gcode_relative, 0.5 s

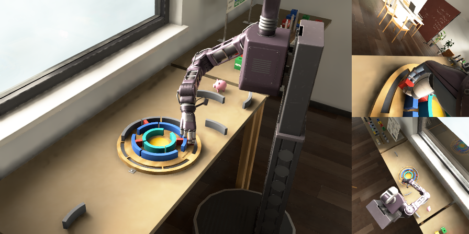R 274 162 839, -1 4 -100, -33 94 4, 9, tips 13 29 104, 20 51 105, 6 51 106, -8 34 51, -17 31 47. Base. Camera -19 1441 1847, 22 -79 -56, -96 -29 3

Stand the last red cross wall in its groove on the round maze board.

G91 G1 X-0.6 Y0.2 Z8.1 A0.0 B0.0 C0.0 S16.7
M100 (thumb) -2.1 -21.2 6.3
M100 (index) 1.5 12.2 2.4
M100 (middle) 1.5 12.9 3.9
